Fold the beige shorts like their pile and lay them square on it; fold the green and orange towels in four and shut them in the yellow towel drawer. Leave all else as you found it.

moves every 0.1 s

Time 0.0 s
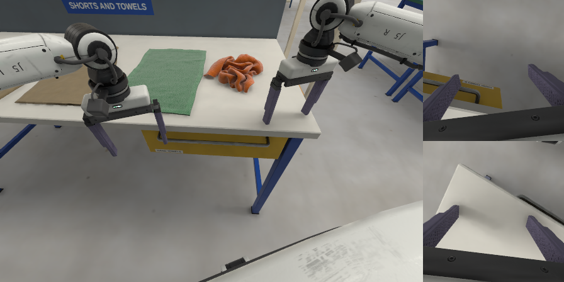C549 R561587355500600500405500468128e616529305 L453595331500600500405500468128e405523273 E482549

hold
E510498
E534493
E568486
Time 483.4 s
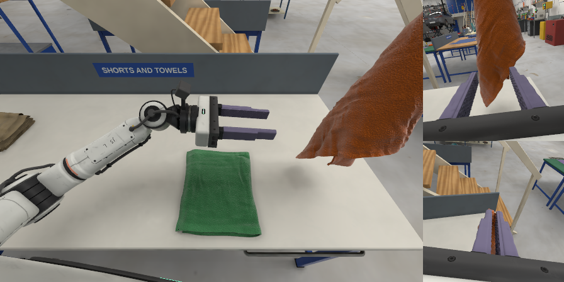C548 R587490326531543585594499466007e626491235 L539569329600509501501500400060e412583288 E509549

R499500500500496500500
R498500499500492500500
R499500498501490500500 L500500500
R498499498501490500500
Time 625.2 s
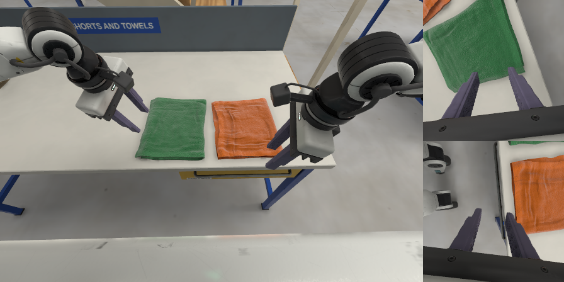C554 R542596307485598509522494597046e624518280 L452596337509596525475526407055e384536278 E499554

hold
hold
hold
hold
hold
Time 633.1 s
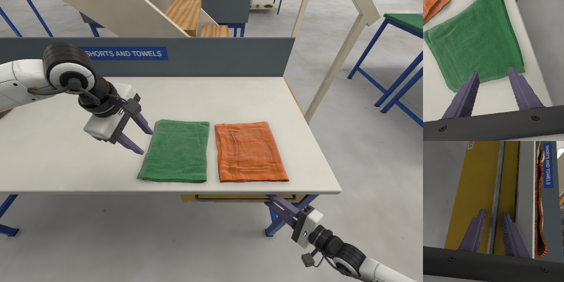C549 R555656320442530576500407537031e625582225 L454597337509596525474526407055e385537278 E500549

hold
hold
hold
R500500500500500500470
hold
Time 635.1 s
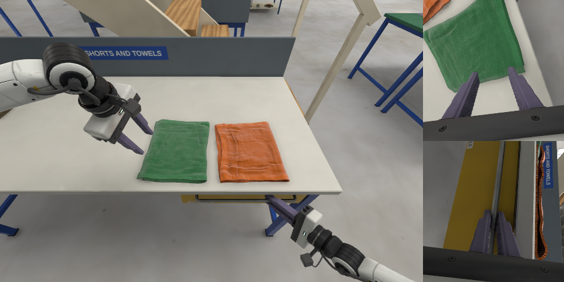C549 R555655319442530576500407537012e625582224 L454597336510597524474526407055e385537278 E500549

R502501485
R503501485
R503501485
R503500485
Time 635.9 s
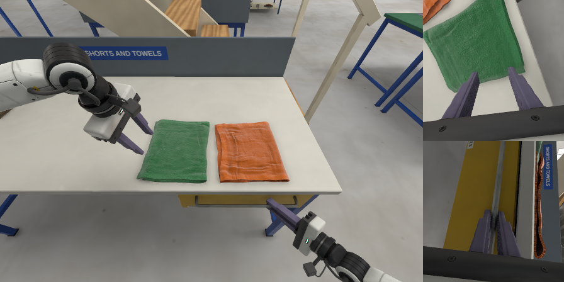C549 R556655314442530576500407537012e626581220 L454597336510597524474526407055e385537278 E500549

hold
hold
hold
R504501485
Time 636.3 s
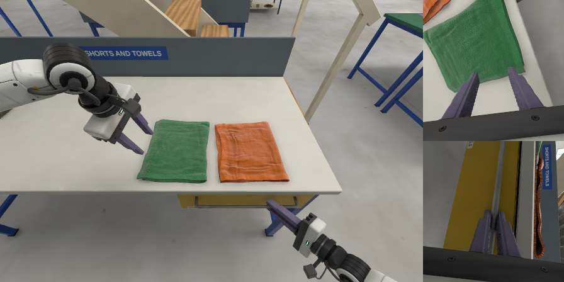C549 R556655313442530576500407536012e626581220 L454597336510597524474526407055e385537278 E500549

R504501479
R503502474
R503502472
R503502470
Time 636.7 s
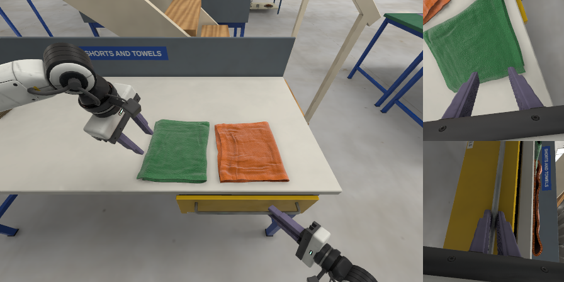C549 R556655307443530576500407536012e626579216 L454597336510597524474526407055e385537278 E500549

R503502468
R502502465
R502502463
R502503462
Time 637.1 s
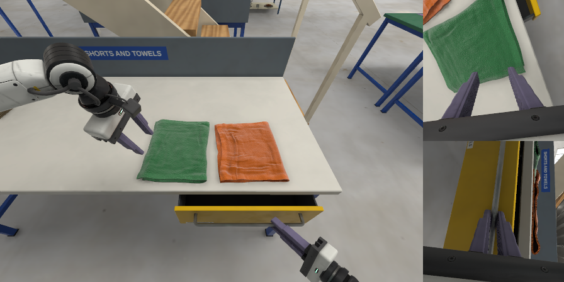C549 R556655296443530577500407536012e627577211 L454597336510597524474526407055e385537278 E500549

R502503461
R502503461
R502503462
R502503464
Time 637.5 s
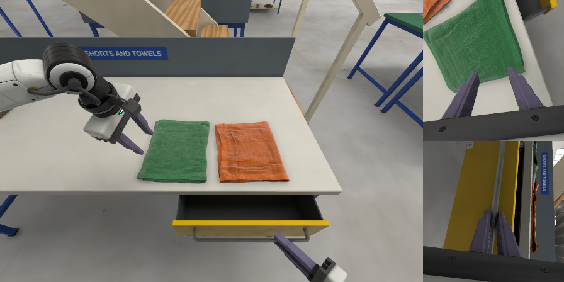C549 R556655285443529577500407536012e628573206 L454597336510597524474526407055e385537278 E500549

R502503465
R501503468
R501503470
R501503472
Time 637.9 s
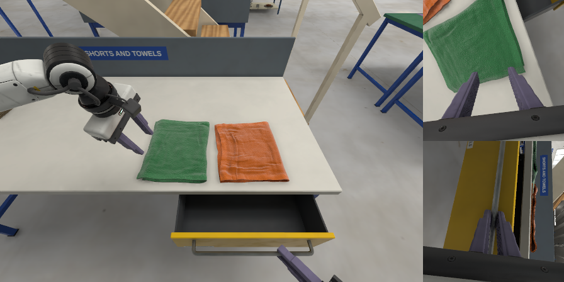C549 R556655276443529577500407536012e628571203 L454597336510597524474526407055e385537278 E500549

R502503474
R502503480
hold
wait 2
R501503486
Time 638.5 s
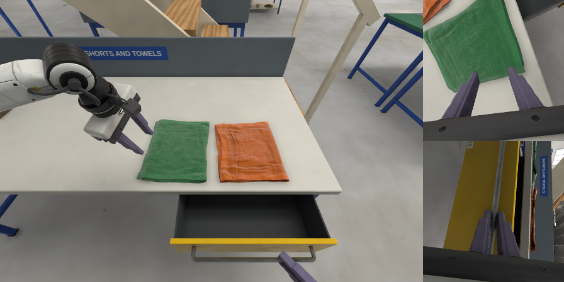C549 R556655273443529577500407536012e628570202 L454597337510597524474526407055e385537278 E500549

R501503484
R501503482
R501503482
R501503482
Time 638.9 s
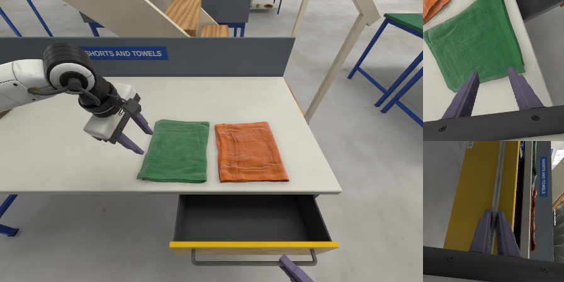C549 R556655270443529577500407536012e628570201 L454597337510597524474526407055e385537278 E500549

R501503483
R501503483
R501503483
R501503482
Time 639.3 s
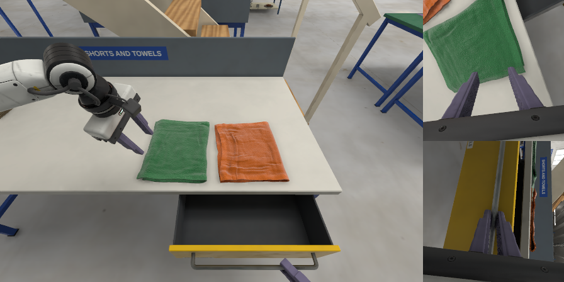C549 R556655268443529577500407536012e627569200 L454597337510597524474526407055e385537278 E500549

R501503482
R501503482
R501503483
R501503483e503497503
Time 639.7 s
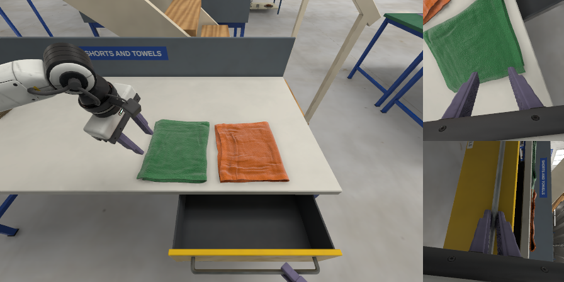C549 R556655266443529577500407536012e627569199 L454597337510597524474526407055e385537278 E500549

R501503482
R501503482
R501503482
R501503482
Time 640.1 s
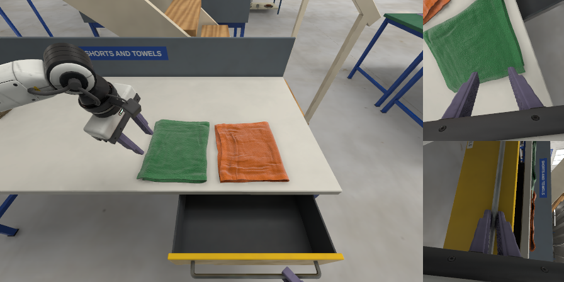C549 R557655263443529577500407535012e628568200 L454597337510597524474526407055e385537278 E500549

R501503483e503497503
R501503483
R501504482
R501504482
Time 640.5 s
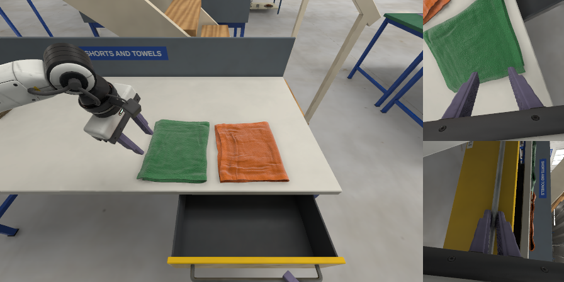C549 R557655261443529577500406535012e628568200 L454597337510597524474526407055e385537278 E500549

R501504481
R501504482
R501504482
R501504482
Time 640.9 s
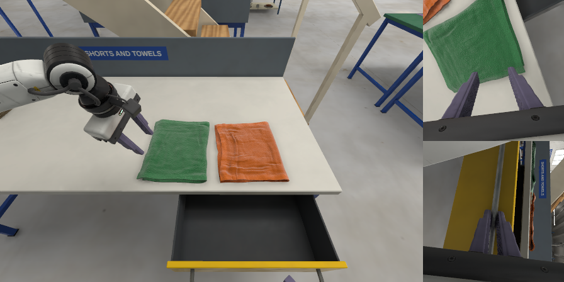C549 R557655258443529577500406535012e628568200 L454597337510597524474526407055e385537278 E500549

R501504482
R501504482
R501504481
R501504481
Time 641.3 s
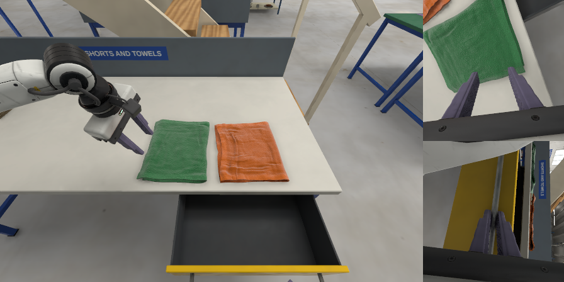C549 R557655256443529577500406535012e628568199 L454597337510597524474526407055e385537278 E500549

R501504482e503497503
Re503498504
R501504487
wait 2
R500500500500500500500
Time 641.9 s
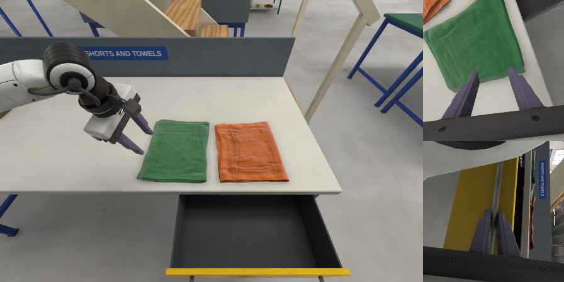C549 R557655255443529577500406535012e628568200 L454597337510597524474526407055e385537278 E500549

hold
hold
hold
R500500499500500500520
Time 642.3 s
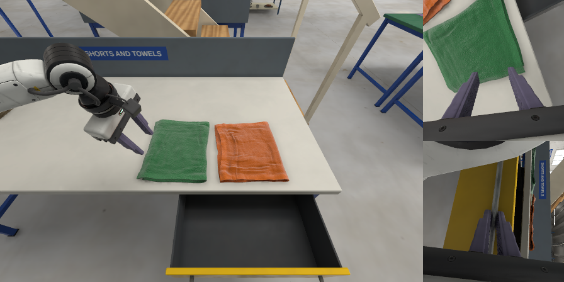C549 R557655255443529577500406535012e628568200 L454597337510596524474526407055e385537278 E500549

hold
hold
hold
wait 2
R501500499
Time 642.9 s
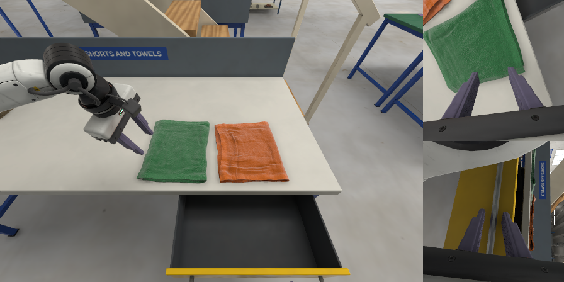C549 R556655255443529577500406535032e628568200 L454597337510596525474526407055e385537278 E500549

R506498490499499500500
R511496480
R514494479500500500500e506492505
R513492484501501501500e506494507
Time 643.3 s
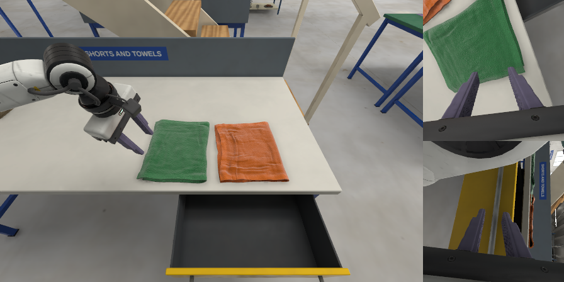C549 R561653248443530576500407536032e630565201 L454597337510596525474526407055e385537278 E500549

R503484494499499503500
R491477502497496506500
R484473506496495508500
R484474507495496508500
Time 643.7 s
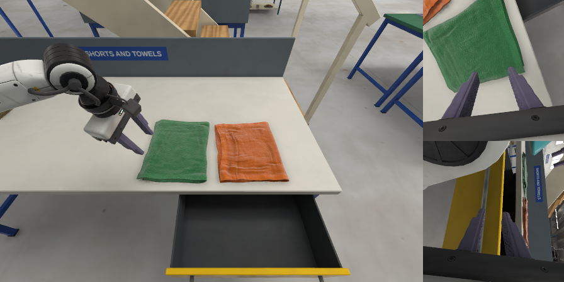C549 R558644248437528573505408540032e635559206 L454597337509596524474526407055e385537278 E500549

R484476509495496508500
R484479511495496507500
R484482515495497507500
R484485518495498506500
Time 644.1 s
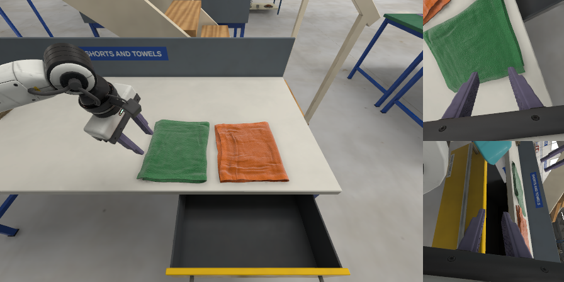C549 R551635252431527567512413548032e638554213 L454597337509596525474526407055e385537278 E500549

R484488522496498505500
R484491524496499505500 L500501501
R484493527495499504500 L499503503499499500500
R485494530495499503503 L499504504
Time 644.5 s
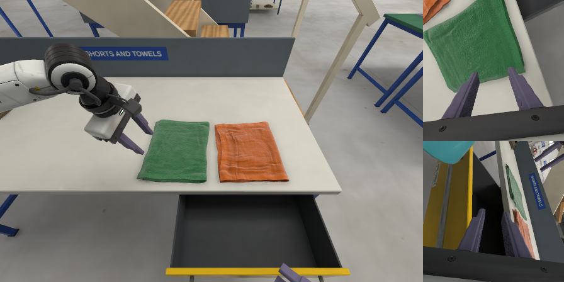C549 R545631261428526564517417553032e639553217 L453597337509597524474526407055e385537279 E500549

R485495533495499502500 L499505505499499500500
R485495534495499502507 L499505506498498500500
R486495536494500501500 L499506507498498500500
R487495538494500500510 L499507508498498500500
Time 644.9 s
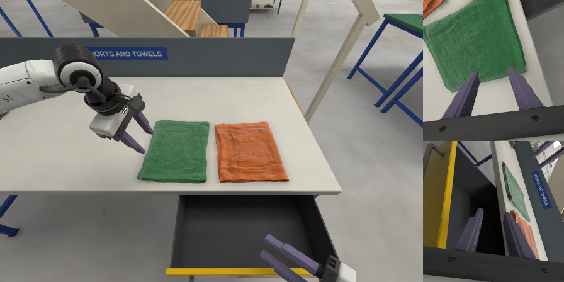C549 R538629278426530561519423561039e638556219 L453600340509597522477523406055e387538280 E500549

R487495538493499500500 L498508509498497499500
R487494539493499499503 L498508510498497499503
R487493537493499498500 L498508510498497500500
R487492533493499498500e474543471 L498508510497498500500
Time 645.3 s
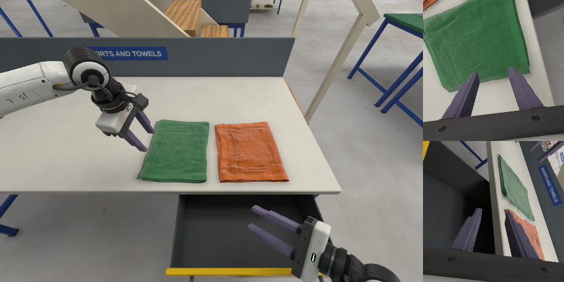C549 R531626295426537556517429569045e635565219 L452604344509598519481520404055e389540283 E500549

R488493531492498498503e464553472 L499509510497498500500
R490494535490499496500e464551497 L498510511497497500500
R487493537489498495503e471543526 L498511512497496500500
R485494537488497495500 L498511512497496499500
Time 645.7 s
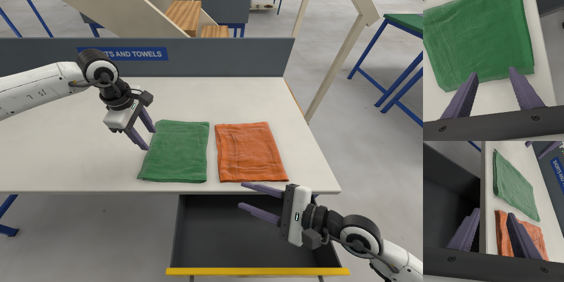C549 R526622310426547549512439578051e621586218 L451608349508599514485515402058e393541286 E500549

R484495535488496494504 L498511512498497499500
R483495534488496493500 L497510513498497500500
R482496534488497492503 L498511512497497500503
R482497534488497492500 L498511512497496500500
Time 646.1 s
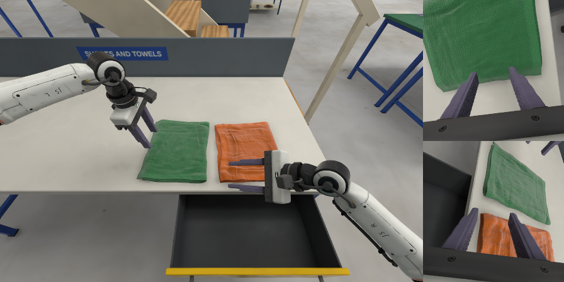C549 R518620325429562535502453588058e611595244 L450613354508599510490511401058e397543289 E500549

R482499533488497491503 L498510512497496500500
R482501533488497491500 L498509512497497500500
R482502533488498490503 L498509511497497500504
R481503533489499490500 L498509511498497500500
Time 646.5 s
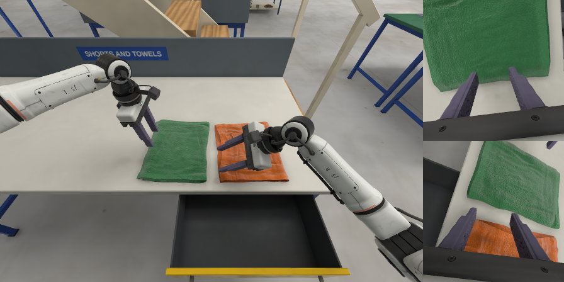C549 R510621339438576518493471596064e596592271 L449617359508600505495506400058e402545293 E500549

R481503533490500490500 L498508510498498499505
R482504532491501490500 L499508509498498499500
R483505530492502491500 L499507508498498500500
R484505528492503491500 L499506507499498500500
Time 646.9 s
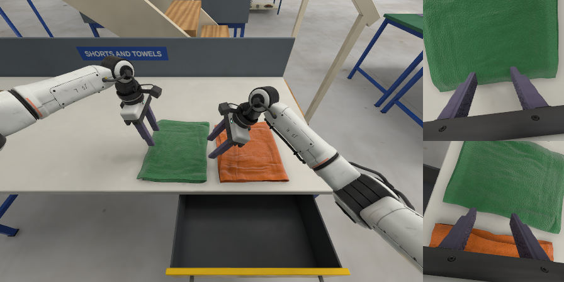C549 R501623353450586506490487599064e579581289 L449620363509600502499502400063e407546296 E500549

R484503526493503491500 L499505506499498500500
R484502524495504492500 L499504505499498500500
R484501521496505492500 L499503504
R485498518497506493500 L500502503
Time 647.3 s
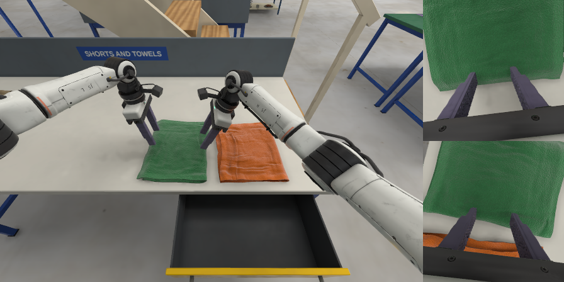C549 R494623363461592500495498600064e560567300 L448622365509600501501501400063e410547297 E500549

R488497512498505495500 L500501502500500500500
R495499506499503497500
hold
R501501501
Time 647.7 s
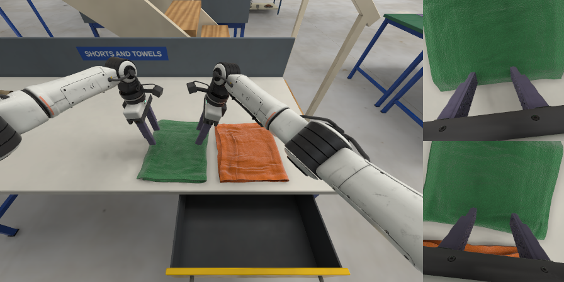C549 R491622366466594499499500600064e551560302 L448623366509600501501500400063e411547297 E500549

hold
R500505499 L500504500
R500511498 L500512500
R500516497 L501518500
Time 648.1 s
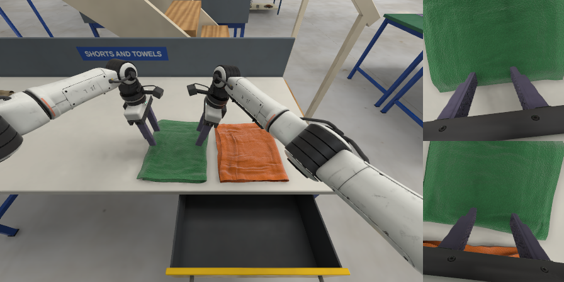C549 R491625366466594500499500600064e552561301 L448625366509600501501501400063e411548297 E500549

R500518496 L501519500
R501518497 L501518501
R501518497 L501518501
R500513497 L501515500
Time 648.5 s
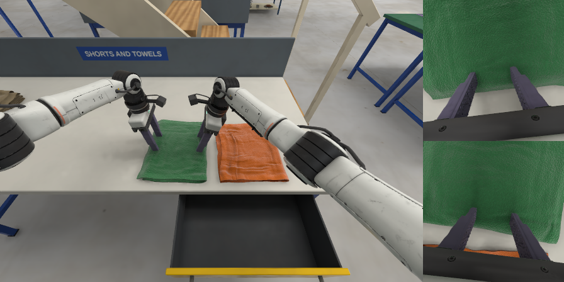C549 R491633364466594500499500600064e552565300 L449633366509600500501500400063e414552298 E500549

R499506498
hold
L500501500
hold
R500501500 L500502500
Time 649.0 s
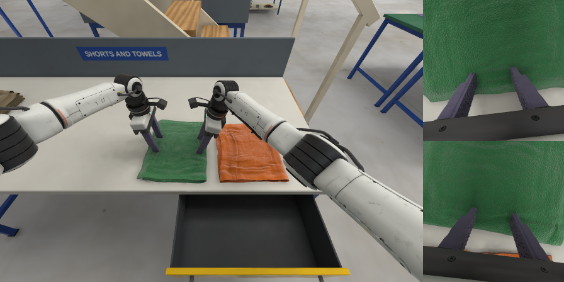C549 R491634364466594500499500600064e552566299 L449634366509600501501501400063e414553298 E500549

R499503500 L500503500
R498504500
R498505500 L500503500
R498505500 L500504500
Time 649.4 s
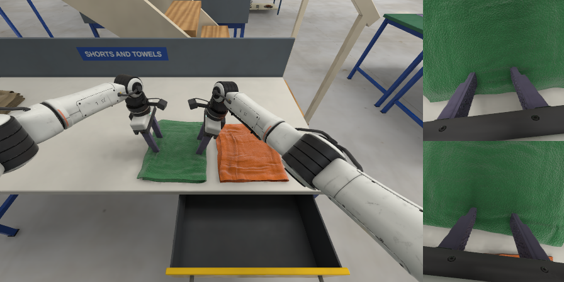C549 R490635364466594500499500600064e551565299 L449635366509600501501501400063e414553298 E500549

hold
R499505500
L500504500
R499505500500500500494 L500504500499500500495
hold
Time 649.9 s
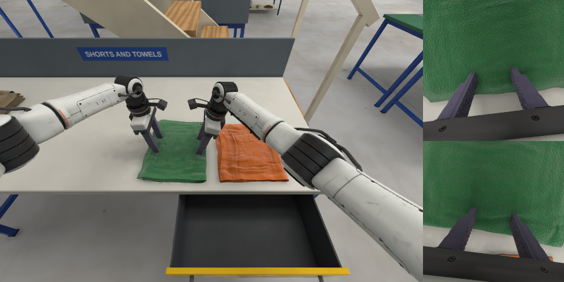C549 R490635364466594500499500600064e550565300 L449635366509600501501501400063e415553298 E500549

L500505500
hold
hold
L500504499
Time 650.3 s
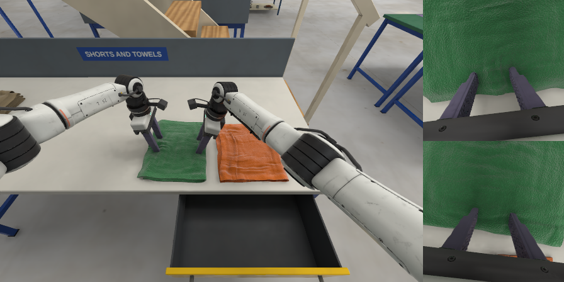C549 R490635364466594500499500600058e550565300 L449635367509600501501500400059e415553298 E500549

R499505500500500500494 L500504499500500500494
hold
L500505500
hold
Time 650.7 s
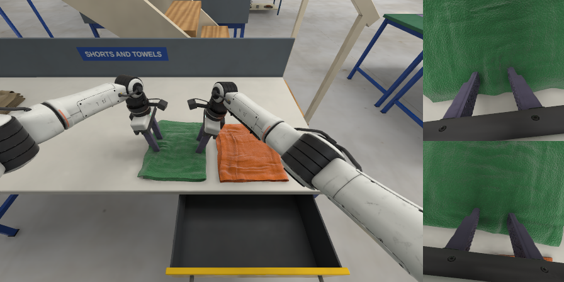C549 R490635364466594500499499600052e550565300 L449635366509600501501501400053e414553298 E500549

R500506500500500500494 L500504500499500500494
hold
L500505500
hold
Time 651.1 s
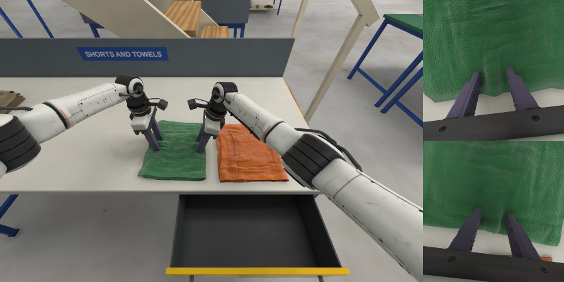C549 R490635365465594500499499600047e550565300 L449635367508600501501500400047e415553298 E500549

R500506499499500500495 L500505499500500499494
hold
hold
R501505500
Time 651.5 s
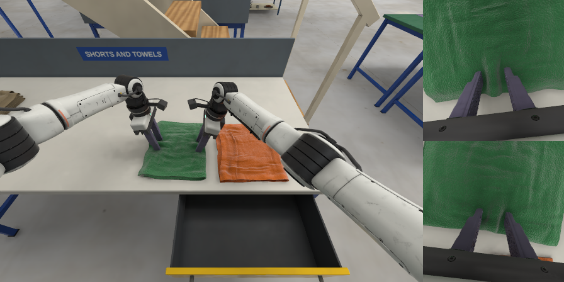C549 R490635364465594500499500600042e550565300 L449635367509600501501501400042e414553298 E500549

R501505500500500499493 L500505500499500500494
R500506500
hold
hold
